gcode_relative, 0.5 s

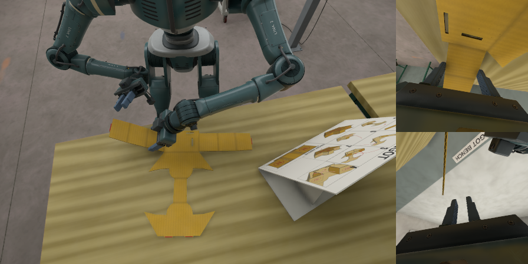R 348 -179 953, 93 -11 34, -5 91 42, 21. L 415 -93 843, -1 -65 -76, 100 -1 0, 73. Base. Camera 723 74 1469, -46 -1 -89, 2 100 -2

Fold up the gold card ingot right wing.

T1 G91 G1 X-4.5 Y22.8 Z-14.9 A8.9 B3.2 C-1.0 S21.3
T2 G91 G1 X1.9 Y13.4 Z6.6 A-13.2 B-0.1 C0.5 S68.6
